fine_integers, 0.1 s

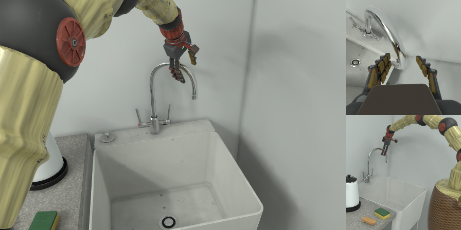R 886 -423 1185, 45 -32 -83, 45 -72 53, 80. Camera -115 -168 1587, 85 -16 -51, -21 -98 -3
88650,-42283,118471,25028,8021,4737,7995

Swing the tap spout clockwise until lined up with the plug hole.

88551,-42218,118623,25025,8018,4741,7997
